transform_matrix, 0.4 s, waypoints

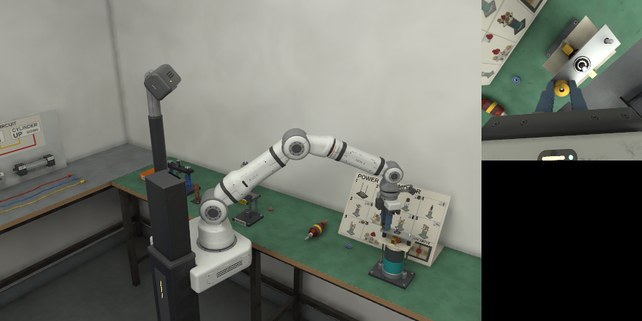R 544 -455 1017, 0 0 -100, -53 -85 1, 24. Base. Camera -795 -1213 1899, 59 71 -38, 77 -64 -3
matrix: 0.846 -0.533 -0.003 0.544 -0.533 -0.846 -0.004 -0.455 0.000 0.005 -1.000 1.017; gripper: 0.024
base: 0.000 0.000 0.000

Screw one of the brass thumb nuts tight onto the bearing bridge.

matrix: 0.850 -0.527 -0.003 0.544 -0.527 -0.850 -0.004 -0.455 -0.001 0.005 -1.000 1.017; gripper: 0.039
